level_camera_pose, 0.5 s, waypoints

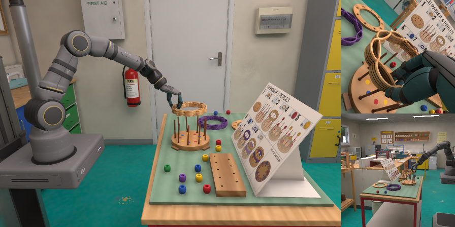R 10 327 1009, 7 100 -2, 96 -7 -28, 7, tips 13 28 105, 20 46 105, 5 49 105. Base. Camera 495, -1 33 94, 100 3 0
R502582502507600498596493472007t500500500i500500500m500500500 B500500500

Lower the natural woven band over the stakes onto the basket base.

R504582496508600497592491461000t501512496i499494498m500494497
